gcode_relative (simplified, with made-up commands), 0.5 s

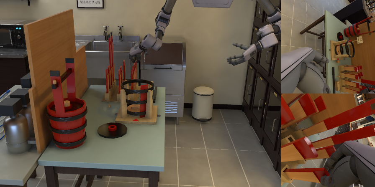R 124 -511 207, -49 -12 -87, 23 -97 0, 7, tips 15 32 125, 21 54 125, 5 53 126, -11 40 66, -27 38 59. L 278 163 363, -30 -95 -8, -72 17 67, 96, tips 15 12 123, 26 -105 124, 5 -106 125, -16 -106 122, -40 -102 103. Base. Camera 2154 190 795, -89 -29 -37, -31 95 0

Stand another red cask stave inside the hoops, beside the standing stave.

T1 G91 G1 X0.1 Y-0.1 Z25.9 A0.0 B0.0 C0.0 S0.0
T1 M100 (thumb) 4.2 30.3 -17.6
T1 M100 (index) -2.1 -16.8 -8.5
T1 M100 (middle) 0.0 -14.9 -8.6
T1 M100 (ring) 0.0 0.0 -5.7
T1 M100 (little) 0.3 -0.1 -2.7
